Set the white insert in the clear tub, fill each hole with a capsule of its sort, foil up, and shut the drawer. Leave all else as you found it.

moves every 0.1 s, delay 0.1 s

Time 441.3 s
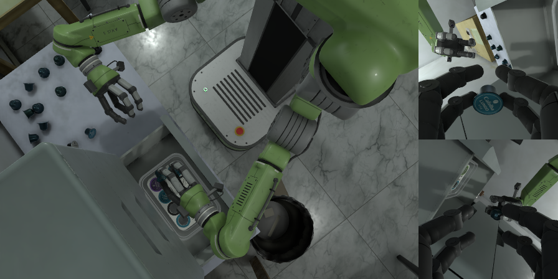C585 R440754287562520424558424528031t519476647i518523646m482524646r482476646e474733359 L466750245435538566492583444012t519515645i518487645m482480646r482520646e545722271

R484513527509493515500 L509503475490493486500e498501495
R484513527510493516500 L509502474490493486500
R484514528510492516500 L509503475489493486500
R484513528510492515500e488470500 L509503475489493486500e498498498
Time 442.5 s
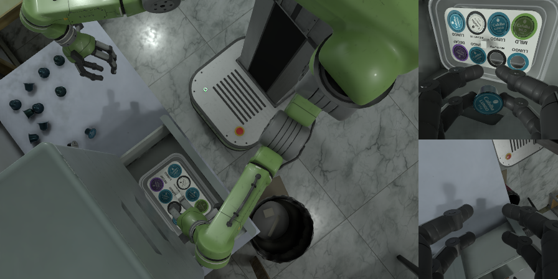C585 R416775325543584467589467531031t519476647i518524646m482524646r482476647e465721360 L477765215469594515557530424012t519515645i518487645m482480646r482520646e540720268

R485514527509493515500 L502526494489493486500
R485514527509492515500 L502524493489493487500
R485515527509492515500 L502519495492494490500
R485515527509493515500 L501513497495496493500
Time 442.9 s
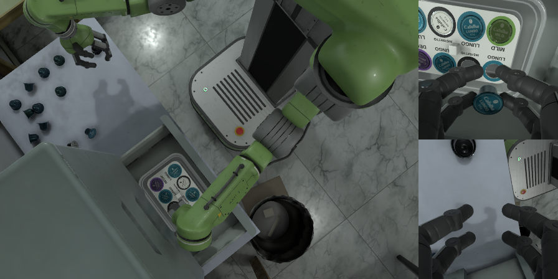C585 R408782337525595483591483538031t519476647i518524646m482524646r482476647e468727361 L478777212489599498569506428012t519515645i518487645m482480646r482520646e537725269

R485514527509493515500 L502507499497498496500
R487514525509494515500 L501501500
R490511519507495512500
R493507513505496508500
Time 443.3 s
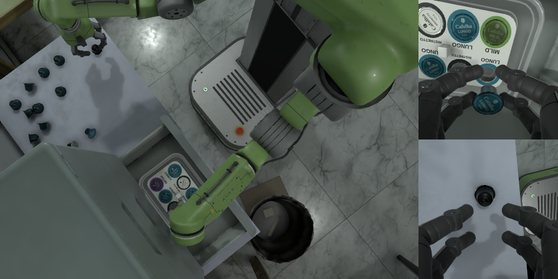C585 R401789349505600497589497545031t519476647i518524646m482524646r482476647e472737362 L478779211494600494571500429012t519515645i518487645m482480646r482520646e536726269

R497503507
hold
hold
hold
hold
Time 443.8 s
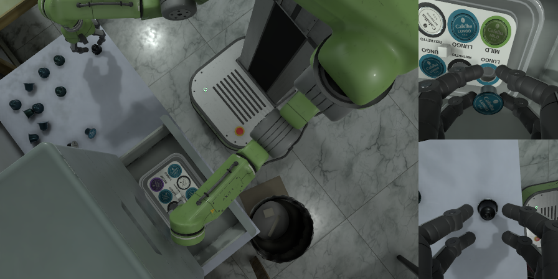C585 R399790351500600500588500548031t519476647i518524646m482524646r482476646e474739363 L478779211494600494571500429012t519515645i518487645m482480646r482520646e536726269

hold
R501500499
hold
R501499500
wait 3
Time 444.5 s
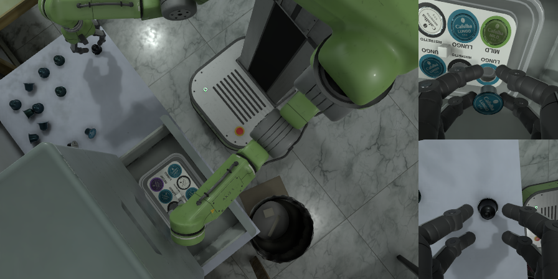C585 R399790351500600500588500548031t519476647i518524646m482524646r482476647e474739363 L478779211494600494571500429012t519515645i518487645m482480646r482520646e536726269

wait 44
R501509498t500502500i500498500m500498500r500502500 L501504501
R501518497 L500510501
R501523498t500505498i500493498m500493498r500507498 L499516501
R501523498t500504500i500496500m500496500r500504500 L499519501
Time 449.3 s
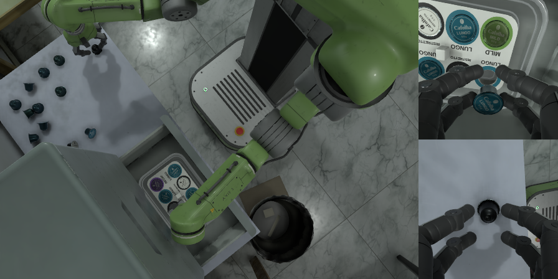C585 R399794350500600500588500548029t519478647i518522646m482523646r482477646e475740362 L478781211494600494571500429012t519515645i518487645m482480646r482520646e536727269

R501517499500500501500t500504501i500497501m500497501r500504501 L500518501
R501510500i500498501m500498501r500503501 L500514501
R501504500t500505500i500496500m500496500r500504500 L501509501t500503500i500496500m500503499r500497499
R501502500t500506500i500495500m500495500r500505500 L501506501t500509501i500490501m500496500r500504500
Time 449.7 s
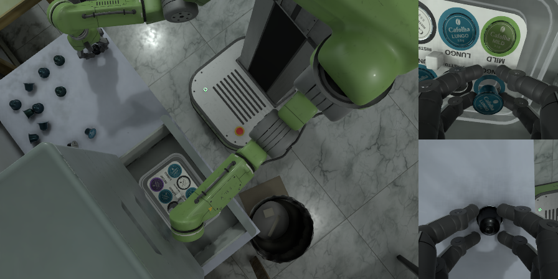C585 R399802350500600500588500548019t519483647i518517647m482518647r482483647e475743362 L477790211494600494571500429013t519515645i518487645m482480646r482520646e536729270

Rt500506500i500495500m500495500r500505500 Lt500513501i500486502m500492500r500508501
Rt500505500i500495500m500495500r500505500 L501500500i500488502m500491500r500508501
Rt500506500i500495500m500495500r500505500 Li500493501m500494500
Rt500505500i500495500m500495500r500505500 Lr500502500
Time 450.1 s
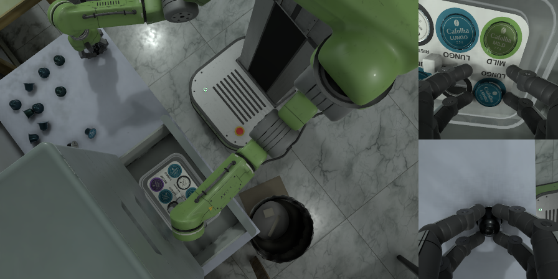C585 R399803350500600500588500548005t519490647i518512647m482512647r482489647e475743362 L477791211494600494571500429039t519528646i518473647m482472646r482528647e536730270

Rt500505500i500495500m500495500r500505500
Ri500495500m500495500r500505500
Rt500502499i500498499m500498499r500502499
R501498500t500506497i500492497m500492497r500508497
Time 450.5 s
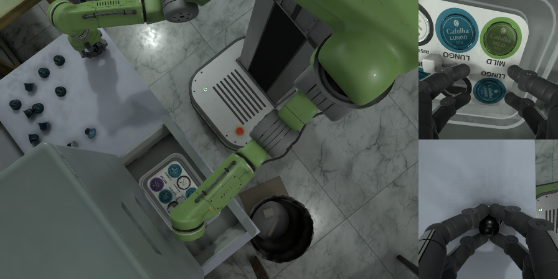C585 R399803350500600500588500548000t519494648i518508647m482509647r482493647e475743362 L477791211494600494571500429041t519529646i518471647m482471646r482528647e536730270

R501490500t500507497i500491496m500491496r500509496
R501481499499500500500m500492497 L501498500
R502477493495500500500r500507497 L501490500
R503478486491500499500 L502480501t500503500i500497500m500497500r500503500e500498499
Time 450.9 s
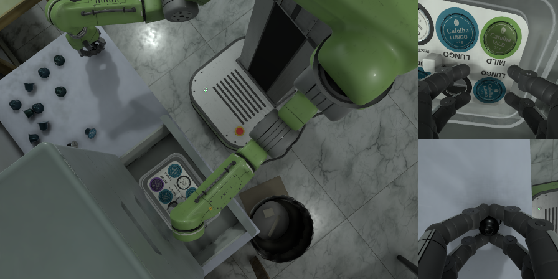C585 R399797349500600498588501548000t519495647i518507647m482507646r482494647e475742362 L477790211494600494571500429041t519529646i518471647m482471646r482528647e536730270

R504484480486499499500 L501471505502499501500t500506500i500494500m500494500r500507500e499495499
R504490475482499499500 L499467511505497501500i500494500r500506500
R503492472481499499500 L495469521510494502500
R504493471481499499500 L493474530514492503500
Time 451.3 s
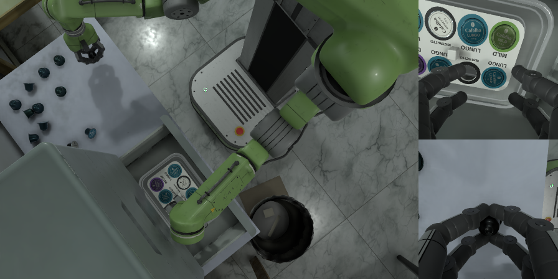C585 R401791338501597476588510547000t519495647i518507647m482507646r482494647e476739363 L477778215492600498573505432052t519534646i518466647m482466646r482534647e536727270

R504492472480500499500 L491475535516491503500
R504492472480500499500 L491477537517491503500
R504493472480499499500 L491477538518491504500e501487502
R504493472481499499500 L491477537518491504500e502495502
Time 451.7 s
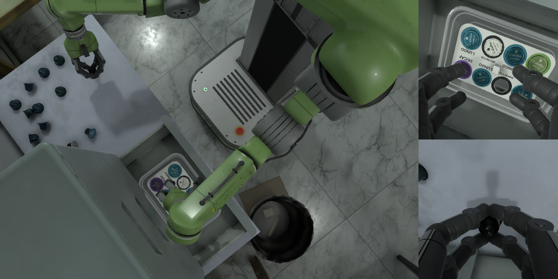C585 R403788325504586449587522543000t519495647i518507647m482507646r482494647e477739364 L472767231486597520581523446053t519534646i518465647m482465646r482535647e536719271

R504492472481499500500 L491477537518491503500e502497503
R504493471480500500500e502502500 L489477538518490503500e503500504
R504493471480500499500e501505500 L487480537517490504500
R505493472481499499500 L484483536517491504500
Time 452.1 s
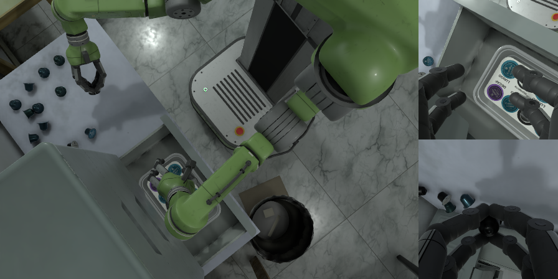C585 R404784311505568427587532536000t519495647i518507647m482507646r482494647e478741364 L467757247476588540586539466053t519534646i518465647m482465646r482535647e538718273

R506492473481499500500 L480486536518491504500
R507490474480499500500 L477488536518491504500
R515483481481497500500 L476489536518491504500
R524474488482495500500 L475490535517490504500
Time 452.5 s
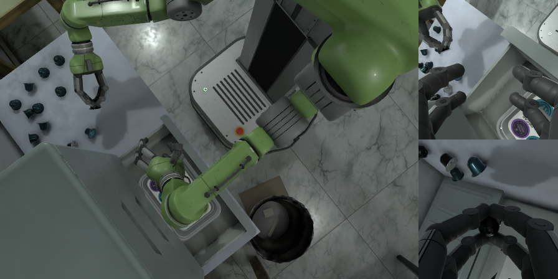C585 R406780300507547412587540528000t519495647i518507647m482507646r482494647e478743364 L458751261466576555586549486053t519534646i518465647m482465646r482535647e539717275

R531468495482493501500 L476490535517490504500
R535464498482492501500 L477490535517491504500
R536461499482492501500 L481492528514492504500
R536461499482491501500 L486494520510494503500
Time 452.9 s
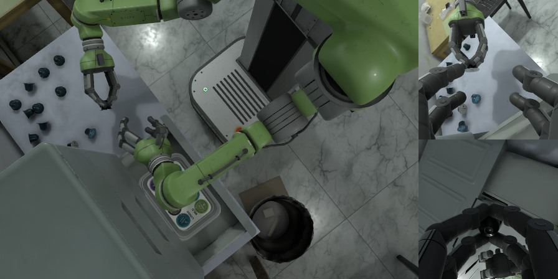C585 R419766296516522404585547525000t519495647i518507647m482507646r482494647e485744365 L447746276454559566584554511053t519534646i518465647m482465646r482535647e539720278

R536463499482491501500 L492497511506497502500
R534464499483491501500
R528471499487493501500
R520480500491495501500
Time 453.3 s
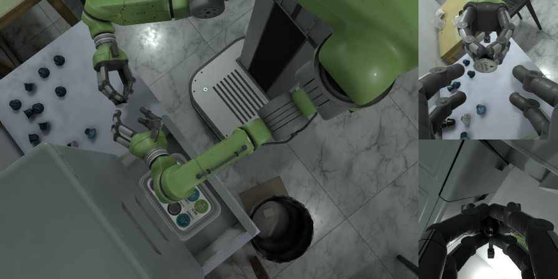C585 R434749296527497404581554521000t519495647i518507647m482507646r482494647e494743365 L442745282448551569581554521053t519534646i518465647m482465646r482535647e540721279

R511490500494497500500
L501499501
R501500500500499500500
hold
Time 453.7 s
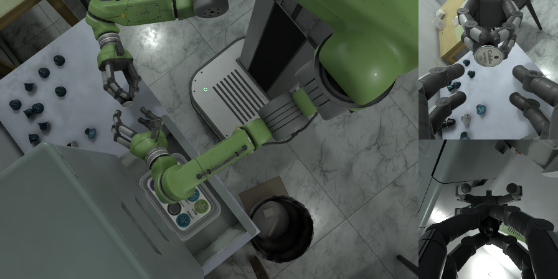C585 R439744296531489406580556520000t519495647i518507647m482507646r482494647e496743366 L442745282448551569581555521053t519534646i518465647m482465646r482535647e540722279

hold
L500500504
R501499501e500499500 L499501509e501506502
L498502513e501509503
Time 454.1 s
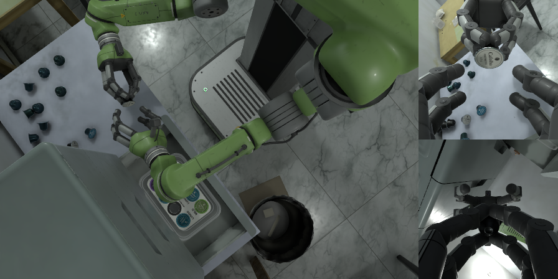C585 R440744296532489406580556520000t519495647i518507647m482507646r482494647e496743366 L442745283448551569581555521053t519534646i518465647m482465646r482535647e540722279

Re500501500 L497502514e501507503
L497501512
L498500509t500498500i500503500m500503500r500497500
L499501506t500492500i500509500m500508500r500491500
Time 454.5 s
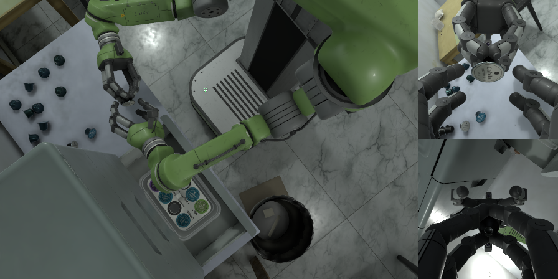C585 R439744296532489406580556520000t519495647i518507647m482507646r482494647e496743366 L440746288448551569581555521053t519534646i518465647m482465646r482535647e540724281

Lt500488500i500512500m500512500r500488500
Lt500488500i500512500m500512500r500488500
Lt500489500i500513500m500512500r500487500
L501499501t500498500i500504499m500503500r500496499
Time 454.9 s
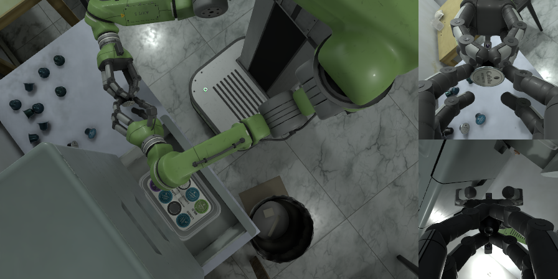C585 R439744296532489406580556520000t519495647i518507647m482507646r482494647e496743366 L440746289448551569581555521028t519521646i518478647m482478646r482522647e540725281

Lt500497498i500507497m500505498r500494497
Lt500497498
Lt500494499i500508498m500505499r500495499
Rt499505498i500493497m500494498r500506498
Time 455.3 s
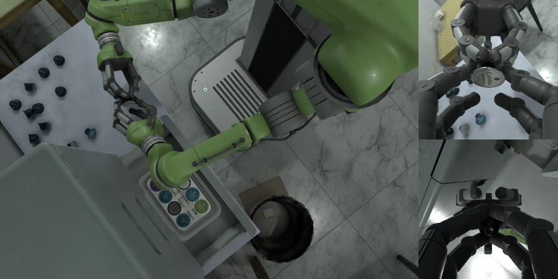C585 R440744296532489406580556520000t519495647i518508647m482507647r482494646e496743366 L440746290448551569581555521024t519520646i518480646m482483645r482515644e541725281

Rt499504498i500494497m500495498r500505498
Rt500500499i500498499m500499499r500501499
R501500501t500493499i500505499m500505499r500494499 Li500509498
Rt500488500i500509500m500510500r500489500
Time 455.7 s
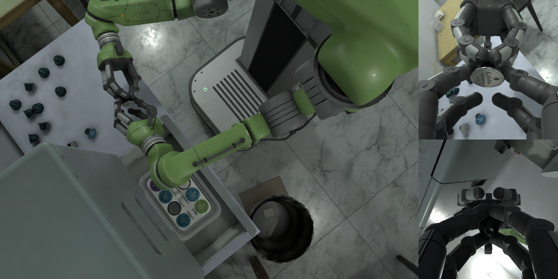C585 R439744296532489406580556520000t519494647i518508647m482508646r482494646e496743366 L440746290448551569581555521024t519519647i518479647m482486645r482513645e541725281

Rt499489500i500510500m500510500r500489500
hold
R501499501t500498500i500502500m500502500r500497500 L501500499
R499500505t500494500i500506500m500506500r500494500 L503500495499500500500
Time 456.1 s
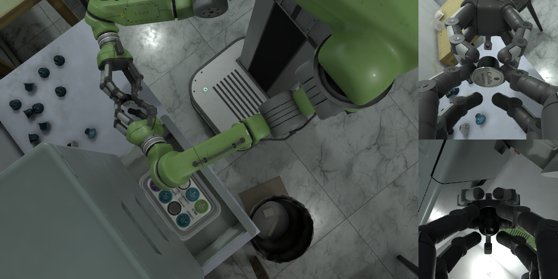C585 R439744296532489406580556520019t518482646i518518646m482517646r482483646e496743366 L440746290448551569581555521024t519519647i518480647m482486645r482512645e541725281

R499501509500499500500t500491500i500509500m500510500r500490500 L505500489497501500500
R503502507501496500500t500492500 L507503481493503500500
R508504500503492500500i500505500 L509506476489505501500
R516505488505487501500 L511509474485506501500
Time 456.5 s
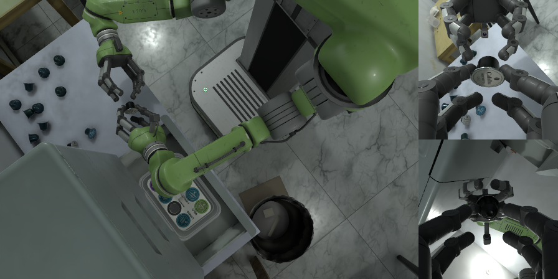C585 R440745299536490407579556524036t518474646i518525647m482526646r482474646e494743365 L442747283450556566582556514024t519519647i518480647m482486645r482512645e540724280

R522505479506484501500 L511511473483507501500
R525505475507483501500 L511511473483507502500
R525505474507483501500 L511512474483507502500
R525506475507485502500 L511512474482507501500
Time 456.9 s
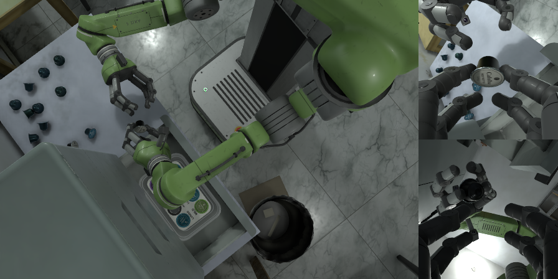C585 R450748290557499418570554548038t518473646i518527647m482527646r482473646e489743364 L447753271455570556581559491024t519519647i518480647m482486645r482512645e539723278

R525506478508487503500 L511511475482508501500
R526507485508494505500 L512511475482508501500
R526509491508501509500 L512512474483507501500
R526510496508507512500 L511512475483507502500
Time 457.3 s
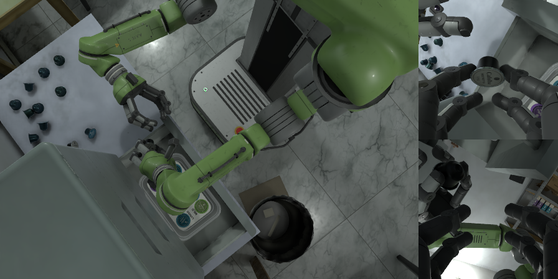C585 R461751282567512427559551563038t518473646i518527647m482527646r482473646e486743362 L452759259460582540577554466024t519519647i518480647m482486645r482512645e539725277

R526511498508509513500 L511511475482507502500
R526511499507510514500 L511512475482507501500
R525511499507510514500 L511513474483507501500
R525512499508510514500 L511512474483507501500
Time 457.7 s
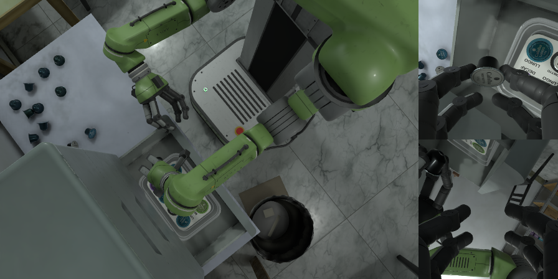C585 R472757280552533422556556561038t518473646i518527647m482527646r482473646e501743371 L457765247462590522571544445024t519519647i518480647m482486645r482512645e540728277

R526513499508510513500 L511512475482507502500
R526512499508510513500 L511512475482507502500
R525512499508510514500 L511513475482507501500
R525512499508510514500 L511513475482507501500
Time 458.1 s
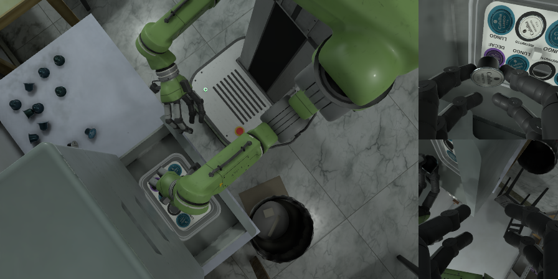C585 R483763280532552421553559560038t518473646i518527647m482527646r482473646e512739386 L462770234461592502563528428024t519519647i518480647m482486645r482512645e543733279

R525513499508510514500 L511513475483507502500
R523513497508510514500 L511513474483507502500
R520513494509508513500 L510512476483506501500
R516515489511506513500 L508510482487505501500
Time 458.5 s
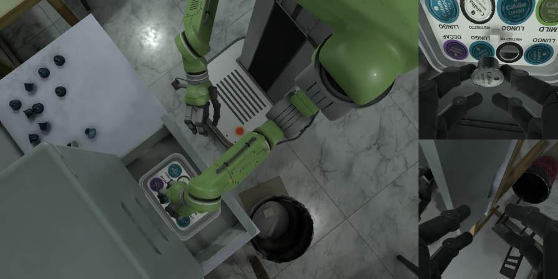C585 R493769279509566425549563561038t518473646i518527647m482527646r482473646e500736401 L467776222458589483554509416024t519519647i518480647m482486645r482512645e548739282

R512517484512504512500 L506507488491503501500
R509518483513503512500 L503503493495502501500
R508517484514503511500
R506513488511502508500 L501499501
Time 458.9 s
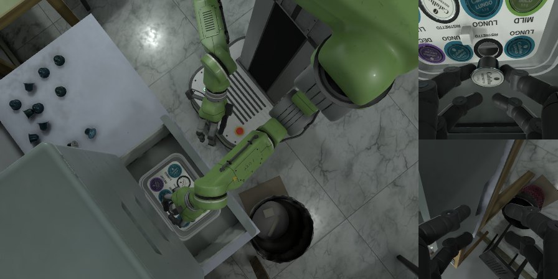C585 R497776273493577436542560568038t518473646i518527647m482527646r482473646e489739388 L468779217457587475550500413024t519519647i518480647m482486645r482512645e550741284

R504509492508501505500
R502504497504501503500
R501500500
hold
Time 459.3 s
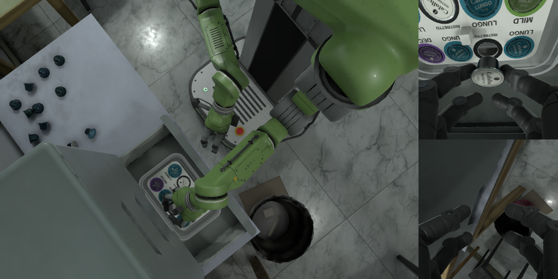C585 R499781269484583446539555574038t518473646i518527647m482527646r482473646e490741377 L469779217456586475550500413024t519519647i518480647m482486645r482512645e551741285

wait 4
R500500501
hold
hold
hold
L498504499501500500500
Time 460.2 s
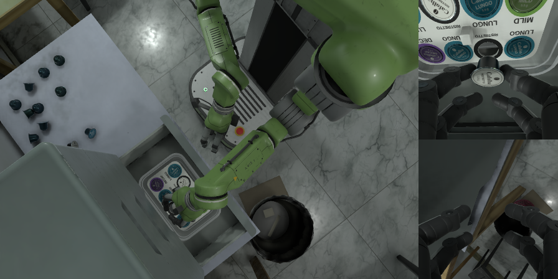C585 R498781270484583446539555574038t518473646i518527647m482527646r482473646e490741377 L468779217457586475550500413024t519519647i518480647m482486645r482512645e551741285

L495509498
L492513497502500499500
L491516497502500499500
L494516498
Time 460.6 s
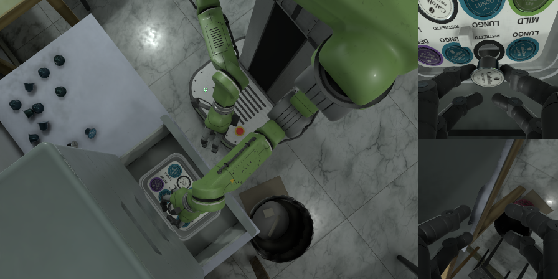C585 R498781270484583446539555574038t518473646i518527647m482527646r482473646e490741377 L466782216457587477550501413024t519519647i518480647m482486645r482512645e549742283

L498513499
L500509500500500500500
L501506501t500496499i500506499
Lt500499500i500502500
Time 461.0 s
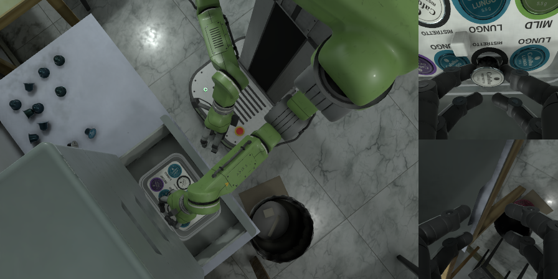C585 R498781270484583446539555574038t518473646i518527647m482527646r482473646e490741377 L464788215458588478550502413024t519519647i518480647m482486645r482512645e547743282

Lt500501500i500499500m500499500r500501500
L500499501t500501500m500498500r500502500
Lt500502499i500498499m500497500r500503500
Lt500503499i500498499m500497500r500503500
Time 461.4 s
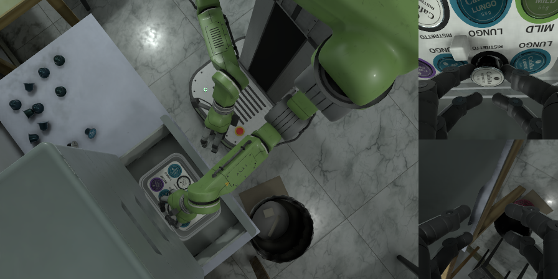C585 R498781270484583446539555574038t518473646i518527647m482527646r482473646e490741377 L465789216458588478550502413027t519521647i518478648m482485645r482513645e547743282

Lt500505500i500495500m500493501r500508501
Lt500507500i500493500m500489501r500512501
Li500495500m500490501r500511501
Lr500507501
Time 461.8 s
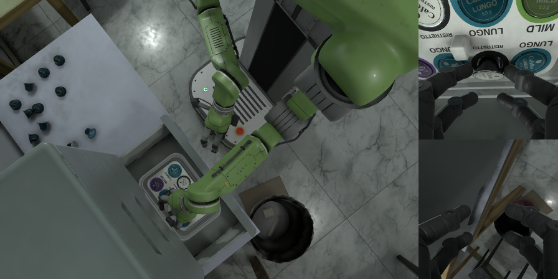C585 R498781270484583446539555574038t518473646i518527647m482527646r482473646e490741377 L465789216458588478550502413036t519526646i518474647m482478646r482521645e547743282

Lr500504501
L502494501
L503487502m500499500
L507478504501500499500
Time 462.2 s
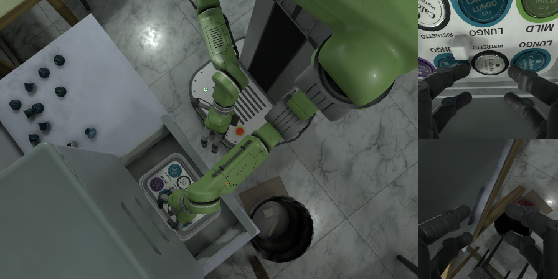C585 R498781270484583446539555574038t518473646i518527647m482527646r482473646e490741377 L465789216458588478550502413042t519529646i518471647m482473646r482528646e548743282

L510470507501500497500t500503500i500497500m500496500r500503500
L511468511503500493500t500508500i500491500m500491500r500509500
L509467513506500489500t500513500i500487500m500486500r500514500
L507468514508500486500i500489500
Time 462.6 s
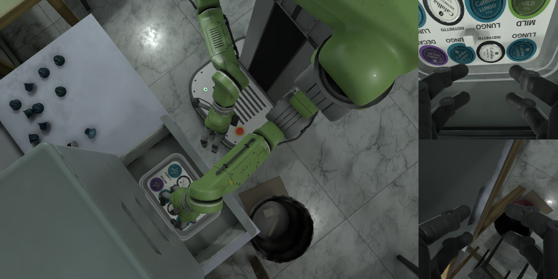C585 R498781270484583446539555574038t518473646i518527647m482527646r482473646e490741377 L468779218461589479550501413045t519531646i518470647m482470646r482530647e548740282

L506469514508500484500
L505470515508500484500
L505471514508500484500
L505477511506501488500
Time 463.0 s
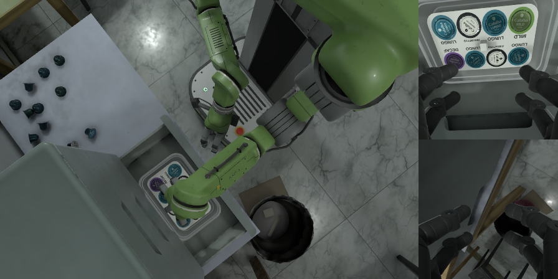C585 R498781270484583446539555574038t518473646i518527647m482527646r482473646e490741377 L472764225482598490550501414069t519542646i518458647m482458646r482542647e539729276

L504484507504501492500
L502492504
L501497502501500498500
hold
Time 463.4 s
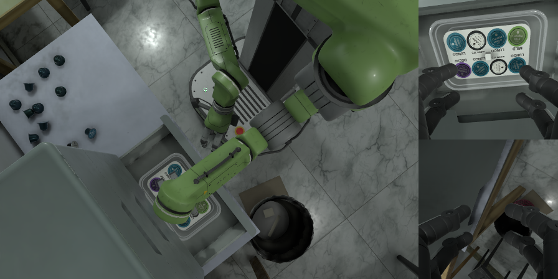C585 R498781270484583446539555574038t518473646i518527647m482527646r482473646e490741377 L473757229495600497550500413069t519543646i518457647m482458646r482543647e535720274

hold
R495500497 L507499494500501502500t500503500i500497499m500497500r500503500
R489500492 L516499485499503503500t500508500i500492499m500492500r500508500
R485499489 L526500475498506504500t500511500i500489500m500489500r500511500
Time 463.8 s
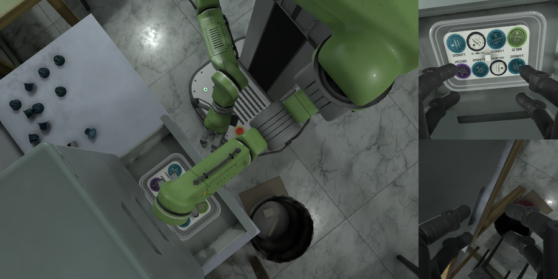C585 R497781269484583446539555574038t518473646i518527647m482527646r482473646e490741377 L474757228495600497549500413071t519543646i518457647m482457646r482543647e535720273

R483499487 L534500466498507506500
R480499485 L538500462498508507500m500495500
R475500482 L538500462497509506500
R471500479t501493502e502500489 L537500461497508506500e509511488
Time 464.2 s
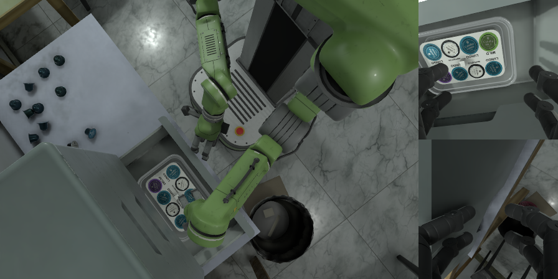C585 R490781263484583446539555574032t518479645i518527647m482527646r482473646e492741372 L488757214486599496540502408092t519554646i518446647m482447646r482553647e541724272

R469500478t501491502e501502477 L536500461497508506500e504506492
R468500478t501490502 L536501461497508506500
R468500478t501489503 L536501462497508506500
R469499478t501489503 L534501465497508505500
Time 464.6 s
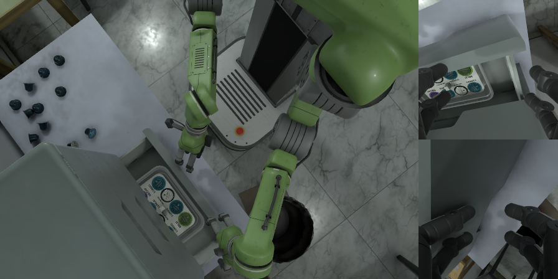C585 R480781255484583446538555574032t518478645i518527647m482527646r482473646e493742363 L503757199476597495529502404092t519554646i518446647m482446646r482554647e546727266

R469499478t501488503 L530501469497507505500
R470499479 L522501478498505504500
R472499480t500488502 L514501486499503502500
R477499484t500488502 L506500494
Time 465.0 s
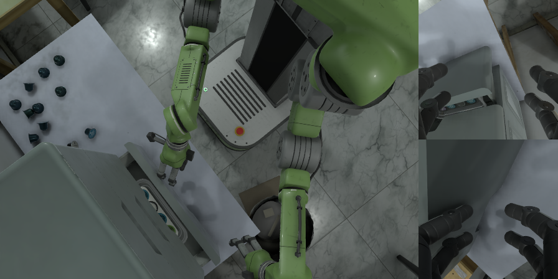C585 R466781245484583447539555574035t519476646i518527647m482527646r482473646e490742352 L518758183467594495517501401092t519554646i518446647m482446646r482554647e550727257

R482498488t500488502 L500499500499501500500
R486498490t500488502
R489498491
R492498494 L500499501
